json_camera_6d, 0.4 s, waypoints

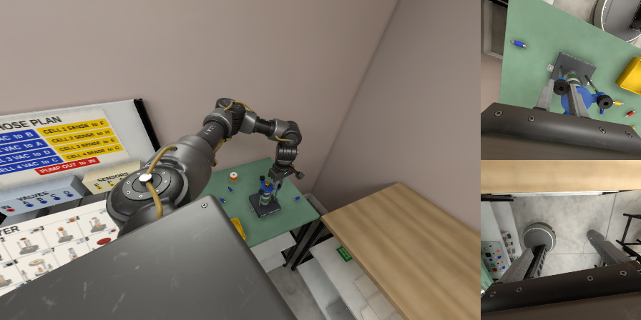R 571 413 1, 0 76 65, 56 54 -63, 110. L 182 123 781, 0 76 65, -86 33 -38, 27. Head 56 41. Camera 1633, 0 -76 -65
{"right": {"position": [0.571, 0.413, 0.001], "rotation": [0.830, -0.364, 0.422, 0.557, 0.543, -0.628], "gripper": 0.110}, "left": {"position": [0.182, 0.123, 0.781], "rotation": [0.503, 0.564, -0.654, -0.864, 0.330, -0.380], "gripper": 0.027}, "head": [0.979, 0.713]}

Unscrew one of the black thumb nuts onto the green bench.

{"right": {"position": [0.572, 0.414, 0.001], "rotation": [0.830, -0.364, 0.422, 0.557, 0.544, -0.627], "gripper": 0.110}, "left": {"position": [0.183, 0.124, 0.781], "rotation": [0.999, 0.028, -0.033, -0.043, 0.654, -0.755], "gripper": 0.000}, "head": [0.979, 0.713]}
